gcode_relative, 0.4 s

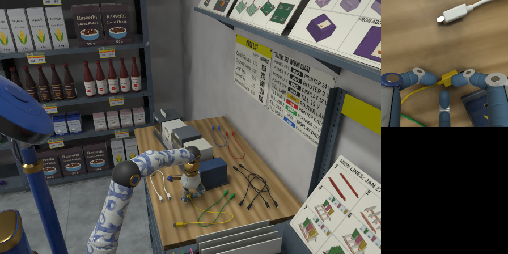R 507 218 861, 1 13 -99, 79 61 8, 26, tips 0 -22 132, 17 10 132, -19 11 133. Base. Camera 69 -774 1790, 36 81 -46, 91 -42 -2

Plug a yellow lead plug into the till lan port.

G91 G1 X-2.2 Y1.4 Z-2.5 A7.6 B1.2 C-7.5 S29.1
M100 (index) 2.6 0.0 -0.2
